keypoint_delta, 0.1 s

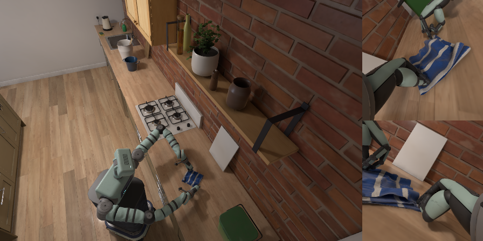R 188 1580 720, 26 82 52, 79 -48 37, 0, tips 18 37 67, 14 41 105, 5 37 63. L 122 1574 866, 0 100 0, -88 0 47, 0, tips 11 -42 104, 18 -37 104, 4 -42 107. Camera 1590, 2 73 68, 100 -3 0

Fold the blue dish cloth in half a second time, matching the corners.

R501506502500500498500500498t501500500i500499500m500500501 L504503507499500499499500499t505482492i498511495m500511494
